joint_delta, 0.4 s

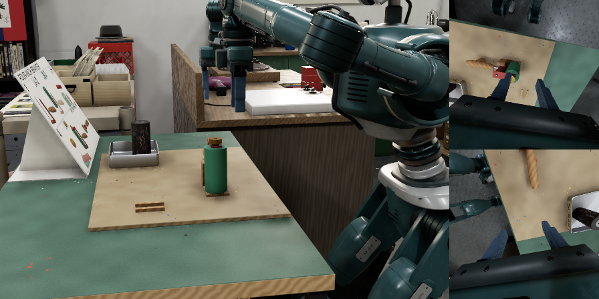R joints 121 44 -103 110 -66 91 -26, 402 -169 192, 0 0 -100, 100 0 0, 72. L joints 109 32 -85 103 -71 101 -109, 409 104 216, 0 1 -100, 4 100 1, 50. Torso joints 353. Base. Camera 606 1238 427, -14 -96 -26, -99 15 -1

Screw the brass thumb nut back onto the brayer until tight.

L520559527573542524528500 B500500500
